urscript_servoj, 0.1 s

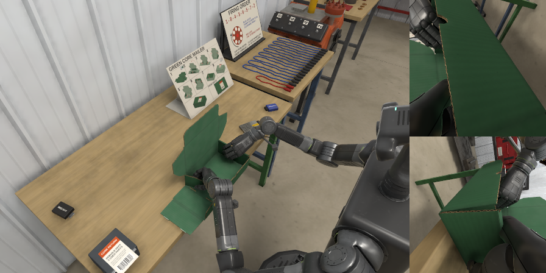R joints 37 26 -23 91 65 -64 -84, 582 -132 829, 64 10 -77, -6 100 7, 17, tips 15 31 124, 21 62 125, 4 63 125, -12 62 122, -27 64 109. L joints 44 23 -44 97 27 -61 -41, 593 88 821, 63 27 -73, -30 95 9, 0, tips 14 -38 124, 21 -50 125, 3 -49 124, -13 -47 121, -27 -47 109. Torso joints 247. Base. Camera 152 605 1796, 43 -56 -71, -79 -61 0
servoj([0.6518, 0.4516, -0.4086, 1.5952, 1.1421, -1.1153, -1.4683]) # right
rq_move(211) # right
set_thumb([0.015, 0.031, 0.124]) # right
set_index([0.021, 0.062, 0.125]) # right
set_middle([0.004, 0.063, 0.125]) # right
set_ring([-0.012, 0.062, 0.122]) # right
set_little([-0.027, 0.064, 0.109]) # right
servoj([0.7645, 0.3930, -0.7654, 1.6871, 0.4752, -1.0692, -0.7218]) # left
rq_move(255) # left
set_thumb([0.014, -0.038, 0.124]) # left
set_index([0.021, -0.050, 0.125]) # left
set_middle([0.003, -0.049, 0.124]) # left
set_ring([-0.013, -0.047, 0.121]) # left
set_little([-0.027, -0.047, 0.109]) # left
set_torso([0.247])
set_base([0.000, 0.000, 0.0000])

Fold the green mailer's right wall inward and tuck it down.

servoj([0.6262, 0.4498, -0.4061, 1.5626, 1.1641, -1.0853, -1.5343]) # right
set_index([0.021, 0.062, 0.126]) # right
set_middle([0.004, 0.063, 0.126]) # right
set_ring([-0.012, 0.063, 0.122]) # right
set_little([-0.028, 0.065, 0.109]) # right
servoj([0.7585, 0.3912, -0.7714, 1.6648, 0.4813, -1.0617, -0.7275]) # left
set_thumb([0.018, -0.068, 0.110]) # left
set_index([0.020, -0.033, 0.117]) # left
set_middle([0.004, -0.042, 0.121]) # left
set_ring([-0.012, -0.045, 0.120]) # left
set_little([-0.027, -0.047, 0.108]) # left
set_torso([0.246])
set_base([0.000, 0.000, 0.0001])
